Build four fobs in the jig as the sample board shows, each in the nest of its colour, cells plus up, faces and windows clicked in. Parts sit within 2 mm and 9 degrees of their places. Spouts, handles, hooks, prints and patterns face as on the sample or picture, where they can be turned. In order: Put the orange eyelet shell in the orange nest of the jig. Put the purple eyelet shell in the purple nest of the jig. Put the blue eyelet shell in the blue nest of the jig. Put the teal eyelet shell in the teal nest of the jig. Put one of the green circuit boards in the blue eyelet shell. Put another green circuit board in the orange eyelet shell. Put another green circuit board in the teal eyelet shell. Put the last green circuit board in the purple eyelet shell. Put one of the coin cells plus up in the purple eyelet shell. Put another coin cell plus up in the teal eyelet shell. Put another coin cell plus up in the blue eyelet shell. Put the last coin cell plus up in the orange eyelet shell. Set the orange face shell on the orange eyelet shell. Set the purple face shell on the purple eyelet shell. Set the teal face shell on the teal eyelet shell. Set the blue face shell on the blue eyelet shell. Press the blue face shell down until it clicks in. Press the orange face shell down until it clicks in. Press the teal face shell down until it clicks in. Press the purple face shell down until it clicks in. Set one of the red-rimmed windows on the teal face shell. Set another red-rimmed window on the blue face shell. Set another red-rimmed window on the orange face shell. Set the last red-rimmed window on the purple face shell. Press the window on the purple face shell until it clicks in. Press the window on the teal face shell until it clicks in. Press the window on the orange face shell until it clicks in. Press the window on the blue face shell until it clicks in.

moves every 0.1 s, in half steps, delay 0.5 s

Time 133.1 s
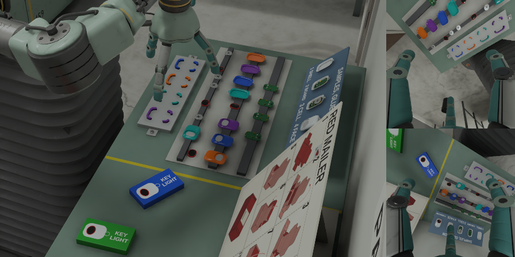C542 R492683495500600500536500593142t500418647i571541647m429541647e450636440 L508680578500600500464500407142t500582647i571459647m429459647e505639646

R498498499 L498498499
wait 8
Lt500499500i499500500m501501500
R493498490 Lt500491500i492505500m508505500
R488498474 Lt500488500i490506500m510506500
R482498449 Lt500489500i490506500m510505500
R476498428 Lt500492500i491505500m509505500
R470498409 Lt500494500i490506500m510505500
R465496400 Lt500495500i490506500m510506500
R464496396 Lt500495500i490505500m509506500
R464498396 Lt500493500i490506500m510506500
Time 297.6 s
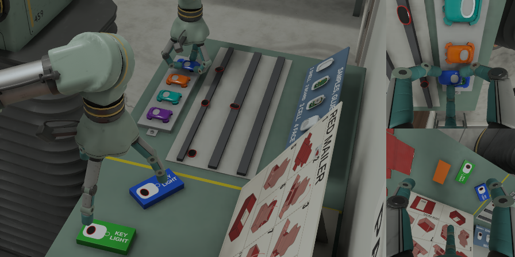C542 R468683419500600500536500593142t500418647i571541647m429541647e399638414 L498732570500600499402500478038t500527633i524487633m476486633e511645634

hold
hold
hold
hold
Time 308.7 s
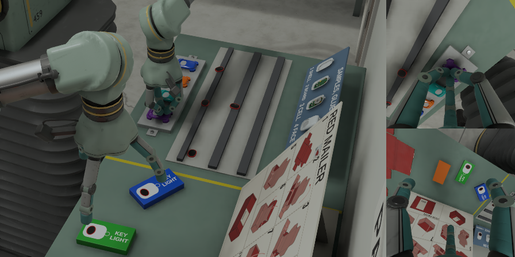C542 R467683419500600500536500593142t500418647i571541647m429541647e399638414 L484732524500600499437500422001t500507646i508495647m493494646e515654585

L499494504t500500501i501498500m499499500
L499484504t500500501
L502480506
L511476509499502498500t500509501i502499497m498499497
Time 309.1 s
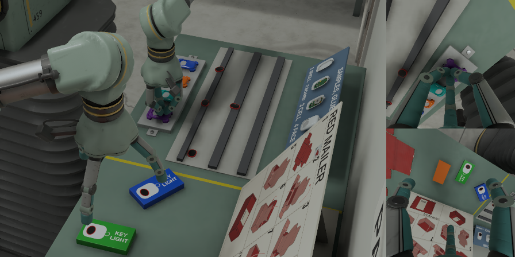C542 R467683419500600500536500593142t500418647i571541647m429541647e399638414 L484732525500600500437500422000t500508647i507496648m493495647e515654585

L526476517499506498500t500520499i506497492m494497492
L556486531500510500500t500520496i513493490m487493490
L582496544500512500500t500515492i513493492m487493492
L598510554500514500500t500510492i508496494m492496494
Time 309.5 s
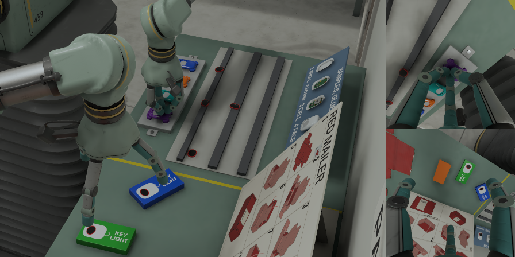C542 R468683419500600500536500593142t500418647i571541647m429541647e399638414 L484730525500600500437500422002t500508647i508494647m492494647e515652585

L600516553500516500500t500505492i503499496
L580522544500514500500t500500492m499500497
L557524531500510500500t500496494
L531518518t500495496i500500499
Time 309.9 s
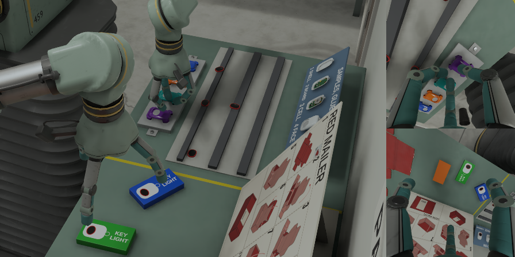C542 R468683419500600500536500593142t500418647i571541647m429541647e399638414 L492728529500600500433500425029t500528644i517490637m483490637e516649592

L511510509t500495499
Lt500494500
hold
L499498502
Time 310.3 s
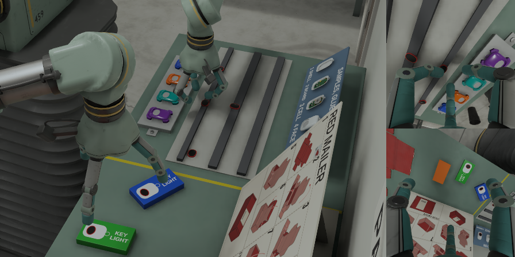C542 R468683419500600500536500593142t500418647i571541647m429541647e399638414 L507732536500600500428500431035t500531634i520489633m480488633e517650602

hold
L499504502
L498512501499498498500
L498518501
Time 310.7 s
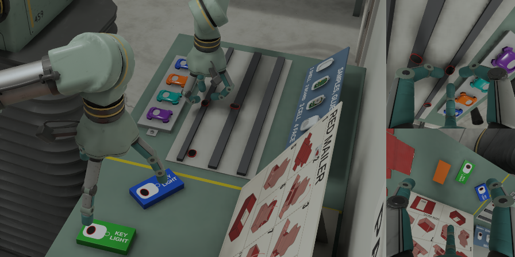C542 R468683419500600500536500593142t500418647i571541647m429541647e399638414 L509733537500600500427500432030t500524633i520489633m480488633e517651603

L498520501
L499516502
L499512502
hold
hold
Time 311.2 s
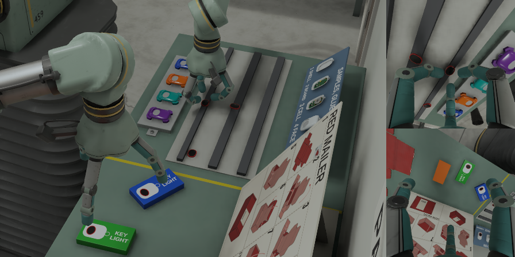C542 R468683419500600500536500593142t500418647i571541647m429541647e399638414 L509735537500600500427500431030t500523633i520489633m480488633e517652603

hold
Lt500497500i496502500m504502500
Lt500496500
Lt500496500i495503500m504503500
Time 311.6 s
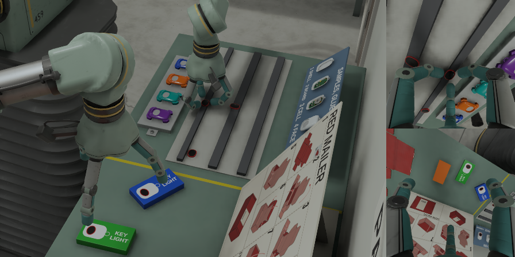C542 R468683419500600500536500593142t500418647i571541647m429541647e399638414 L509738537500600500428500431030t500523633i520489633m480488633e517654603

Lt500496500i495503500m504503500
Lt500496500i495503500m504503500
Lt500496500i495503500m504502500
Lt500499500i498501500m502501500
Lt500499498i497502497m504502497
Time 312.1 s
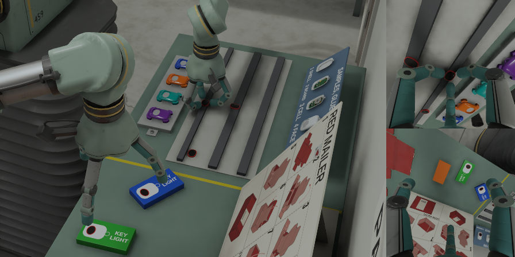C542 R468683419500600500536500593142t500418647i571541647m429541647e399638414 L509738537501600500428500431023t500520633i517490633m483490633e517654603

Lt500497497i494503495m506503495
Lt500496497
hold
L499496502
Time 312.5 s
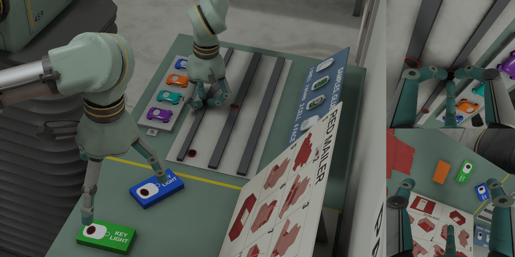C542 R468683419500600500536500593142t500418647i571541647m429541647e399638414 L509738537501600500428500431016t500517634i513493634m485492634e517654603

L499492502
L499486502
L499480502
L499478502
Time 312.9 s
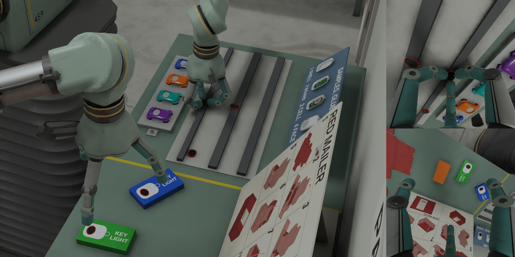C542 R468683419500600500536500593142t500418647i571541647m429541647e399638414 L509738537501600500428500431016t500517633i513493633m485492633e517654603

L499476502
L498482501
hold
hold
